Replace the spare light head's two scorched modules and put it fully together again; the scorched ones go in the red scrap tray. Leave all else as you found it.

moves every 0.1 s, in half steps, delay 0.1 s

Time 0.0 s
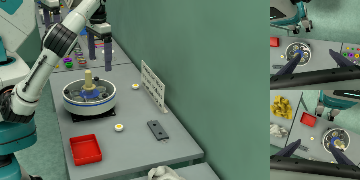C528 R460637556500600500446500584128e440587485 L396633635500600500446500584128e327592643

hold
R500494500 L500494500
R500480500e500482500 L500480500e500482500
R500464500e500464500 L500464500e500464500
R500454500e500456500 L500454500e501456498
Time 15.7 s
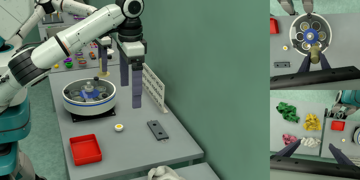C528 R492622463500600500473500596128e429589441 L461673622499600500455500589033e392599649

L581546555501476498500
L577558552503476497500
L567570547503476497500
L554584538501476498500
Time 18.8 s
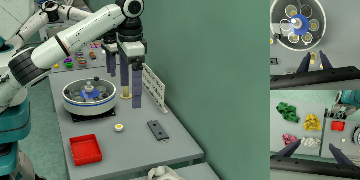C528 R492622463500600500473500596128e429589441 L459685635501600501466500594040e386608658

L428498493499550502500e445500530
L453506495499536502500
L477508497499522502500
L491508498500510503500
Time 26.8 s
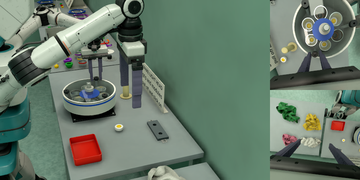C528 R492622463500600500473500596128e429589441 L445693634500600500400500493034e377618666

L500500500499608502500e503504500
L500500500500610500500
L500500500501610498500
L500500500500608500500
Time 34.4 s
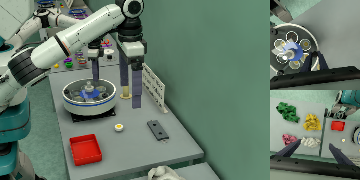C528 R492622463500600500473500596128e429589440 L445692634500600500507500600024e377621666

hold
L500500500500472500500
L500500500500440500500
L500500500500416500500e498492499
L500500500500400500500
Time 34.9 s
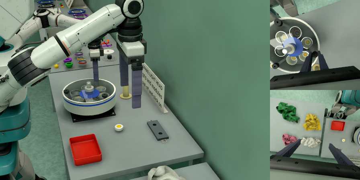C528 R492622463500600500473500596128e429589440 L445692634500600500468500595024e377620666

L500500500500394500500
L500500500500392500500e500488497
L500500500500390500500
L499500502500390500500
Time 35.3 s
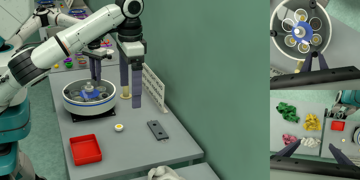C528 R492622463500600500473500596128e429589440 L445692634500600500409500541024e377618666

L499500502500390500500
L499500502500390500500
L499500502500392500500e504488495
L499500502500392500500
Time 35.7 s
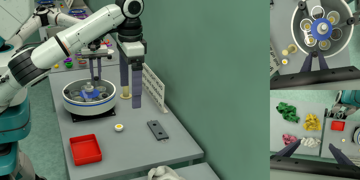C528 R492622463500600500473500596128e429589440 L445692634500600500408500460024e377617665

L499500502500390500500
L499500502500390500500
L499500502500390500500e500490497
L499500502500390500500
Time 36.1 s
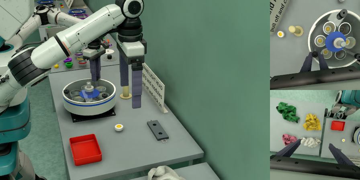C528 R492622463500600500473500596128e429589440 L445692634500600500468500405024e377616665

L499500502500390500500
L499500502500390500500e500490497
L499500502500392500500
L499500502500392500500
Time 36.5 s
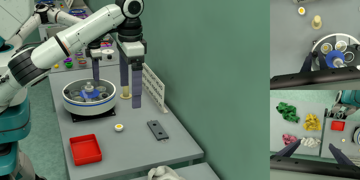C528 R492622463500600500473500596128e429589440 L445692634500600500549500413024e377614664

L500500500500390500500e501488496
L500500500500390500500
L500500500500390500500
L500500500500390500500e501488496
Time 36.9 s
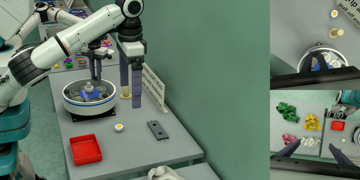C528 R492622463500600500473500596128e429589440 L445692634500600500597500478024e378612664

L500500500500392500500
L500500500500394500500
L500500500500408500500
L500500500500434500510e498488496
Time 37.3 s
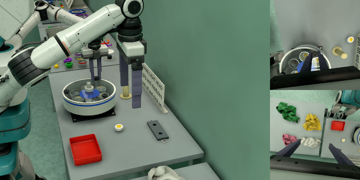C528 R492622463500600500473500596128e429589440 L445692634500600500585500552024e378610663

L500500500500490500500
L500500500500544500500
L500500500500580500500
L500500500500600500500
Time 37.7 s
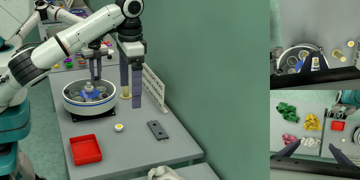C528 R492622463500600500473500596128e429589440 L445692634500600500595500533034e378610663

L500500500500608500500e499508504
L500502500500610500500
L500500500500610500500
L500500500500608500500
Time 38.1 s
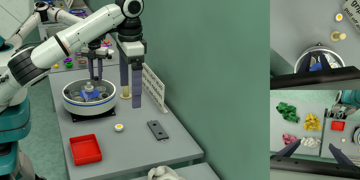C528 R492622463500600500473500596128e429588440 L445692634499600500588501452034e378612664

L500500500498608499500e499506502
L500500500500610500500
L500500500500610500500
L500500500500608500500
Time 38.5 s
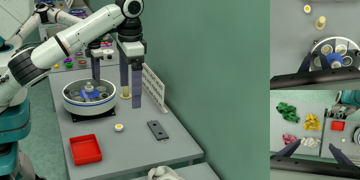C528 R492622463500600500473500596128e429589440 L445692634500600500524500403034e378614664

L500500500500608500500e497506503
L500500500500610500500
L500500500500610500500
L500500500500610500500
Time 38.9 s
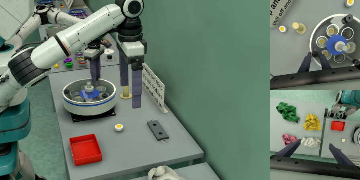C528 R492622463500600500473500596128e429589440 L445692634500600501444501417034e377617665

L500500500500608500500e499504502
L500502500499608502500
L500500500499610502500
L500500500500610500500e499504502
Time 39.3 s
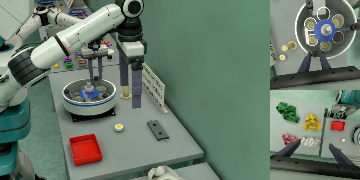C528 R492622463500600500473500596128e429589440 L445692634500600500401500486034e377618666

L500500500500608500500
L500500500500608500500
L500500500500610500500
L500500500500610500500e500502500
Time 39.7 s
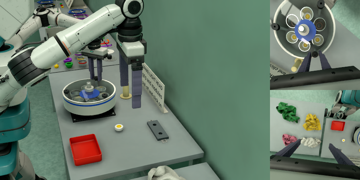C528 R492622463500600500473500596128e429589440 L445692634500600500423500564034e377620666

L500500500500608500500
L500500500500606500483
L500500500500592500500
L500500500500570500500
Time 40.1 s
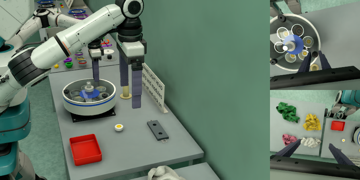C528 R492622463500600500473500596128e429589441 L445692634500600500489500599025e377621666

L500500500500538500500
L500500500500512500500e501494498
hold
L500500500500500500490
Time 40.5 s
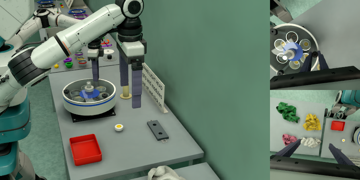C528 R492622463500600500473500596128e429589440 L445692634500600500507500600025e377621666

hold
hold
L500500500500472500500
L500500500500442500500
L500500500500416500500
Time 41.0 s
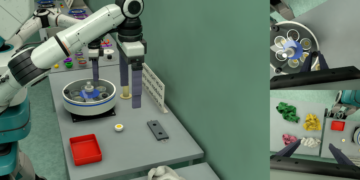C528 R492622463500600500473500596128e429589440 L445692634500600500485500599025e377621666

L500500500500400500500e498490499
L500500500500392500500
L500500500500390500500
L500500500500390500500
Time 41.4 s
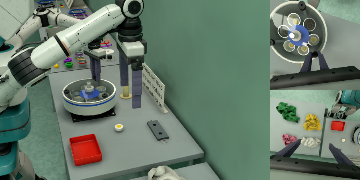C528 R492622463500600500473500596128e429589440 L445692634500600500419500558025e377619666

L499500502500392500500e500490497
L499500502500392500500
L499500502500390500500
L499500502500390500500
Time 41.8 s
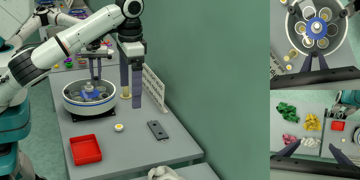C528 R492622463500600500473500596128e429589440 L445692634500600500402500480025e377618666

L499500502500390500500e504488495
L499500502500390500500
L499500502500390500500
L499500502500392500500
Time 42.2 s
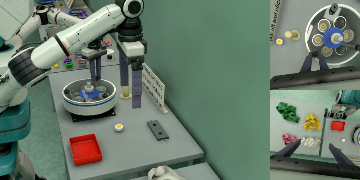C528 R492622463500600500473500596128e429589440 L445692634500600500450500414025e377616665

L499500502500392500500e501486496
L499500502500390500500
L499500502500390500500
L499500502500390500500
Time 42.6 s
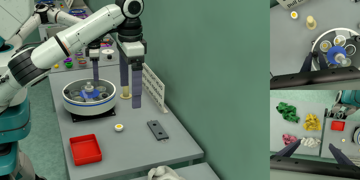C528 R492622463500600500473500596128e429589440 L445692634500600500530500405025e377614664

L499500502500390500500
L499500502500392500500e501488496
L500500500500392500500
L500500500500390500500
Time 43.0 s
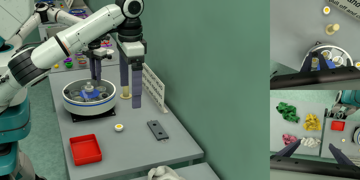C528 R492622463500600500473500596128e429589440 L445692634500600500591500458025e378612664

L500500500500390500500e501488496
L500500500500390500500
L500500500500394500500
L500500500500410500500
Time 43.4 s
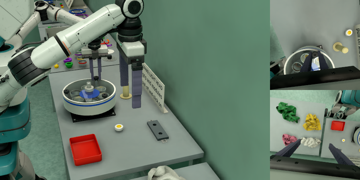C528 R492622463500600500473500596128e429589440 L445692634500600500593500538025e378610663

L500500500500434500510e501490496
L500500500500488500500
L500500500500542500500
L500500500500578500500
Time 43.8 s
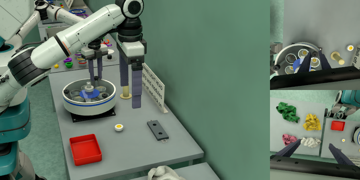C528 R492622463500600500473500596128e429589440 L445692634500600500587500549035e378610663

L500500500500598500500
L500500500500606500500e497506503
L500500500500608500500
L500498500500608500500
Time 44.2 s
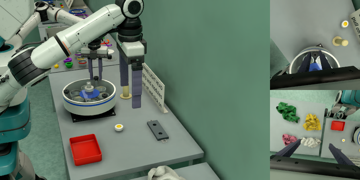C528 R492622463500600500473500596128e429589440 L445692634500600500596500473035e378612664

L500500500500606500500
L500500500500606500500e497506503
L500500500500608500500
L500500500500608500500
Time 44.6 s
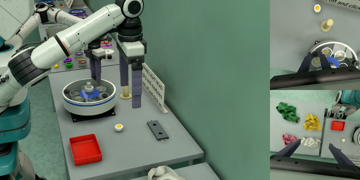C528 R492622463500600500473500596128e429589440 L445692634500600500547500412035e378614664

L500502500500606500500
L500500500500606500500e499504502
L500500500500608500500
L500500500500608500500
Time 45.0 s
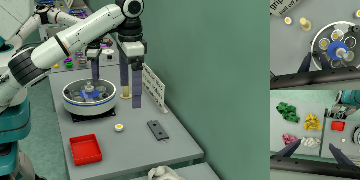C528 R492622463500600500473500596128e429589440 L445692634500600501467501405035e377616665

L500500500499606502500
L500500500499606502500e499502502
L500500500500608500500
L500500500500608500500
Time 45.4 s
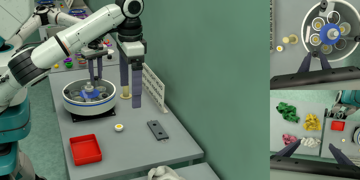C528 R492622463500600500473500596128e429589440 L445692634500600500409500459035e377617665

L500502500500606500500
L502500501500606500500e499504502
L500500500500608500500
L500498500500608500500
